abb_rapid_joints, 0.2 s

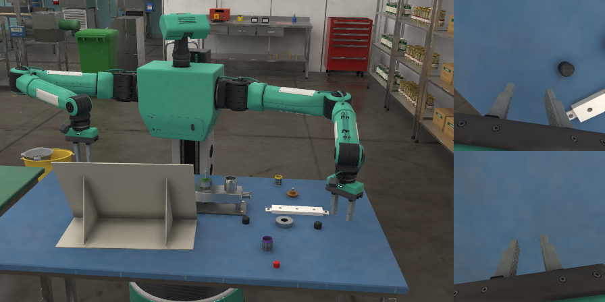R joints 105 65 -105 132 -87 84 -113, 422 -270 972, 0 0 -100, 0 -100 0, 33. L joints 94 82 -104 80 92 -81 -38, 510 681 905, 0 0 -100, -58 -81 0, 48. Torso joints 613. Base. Camera 1968 597 1634, -92 -19 -34, -21 98 2
T_ROB_R: MoveAbsJ [104.7,64.7,-105.3,132.2,-86.8,83.9,-113.5], vmax, fine, tool0;
T_ROB_R: g_MoveTo 32.9;
T_ROB_L: MoveAbsJ [94.5,82.2,-103.8,79.9,92.3,-80.7,-38.1], vmax, fine, tool0;
T_ROB_L: g_MoveTo 48.0;
Set_torso [613.0];
Set_base [0.0,0.0,0.0];

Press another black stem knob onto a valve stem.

T_ROB_R: MoveAbsJ [104.7,64.5,-105.3,132.3,-86.8,83.9,-113.2], vmax, fine, tool0;
T_ROB_L: MoveAbsJ [94.4,82.2,-103.9,79.8,92.4,-80.6,-38.3], vmax, fine, tool0;
Set_base [29.6,-47.0,2.9];
